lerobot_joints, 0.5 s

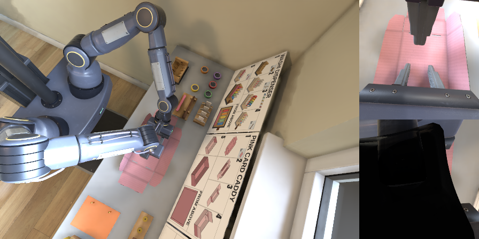R joints -15 47 13 89 -33 59 -46, 487 -29 833, -1 0 -100, 100 2 -1, 0. L joints 15 51 28 99 -8 32 -80, 482 22 783, 1 -60 -80, -100 -1 0, 40. Torso joints 430. Base. Camera 604 -171 1684, -7 37 -93, 91 41 9
{"right_j1.pos": -15.2, "right_j2.pos": 47.0, "right_j3.pos": 13.0, "right_j4.pos": 88.6, "right_j5.pos": -32.6, "right_j6.pos": 58.8, "right_j7.pos": -45.6, "right_grip.pos": 0, "left_j1.pos": 14.9, "left_j2.pos": 51.1, "left_j3.pos": 27.6, "left_j4.pos": 99.5, "left_j5.pos": -8.1, "left_j6.pos": 31.7, "left_j7.pos": -79.6, "left_grip.pos": 36, "t1.pos": 429.5, "forward.pos": 0.0, "left.pos": 0.0, "turn_left.pos": 0.0}

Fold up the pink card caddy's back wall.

{"right_j1.pos": -12.7, "right_j2.pos": 62.8, "right_j3.pos": 11.4, "right_j4.pos": 64.0, "right_j5.pos": -34.2, "right_j6.pos": 62.4, "right_j7.pos": -54.6, "right_grip.pos": 0, "left_j1.pos": 15.9, "left_j2.pos": 49.6, "left_j3.pos": 27.3, "left_j4.pos": 107.6, "left_j5.pos": -8.6, "left_j6.pos": 25.1, "left_j7.pos": -79.3, "left_grip.pos": 36, "t1.pos": 429.9, "forward.pos": 0.0, "left.pos": 0.0, "turn_left.pos": 0.0}
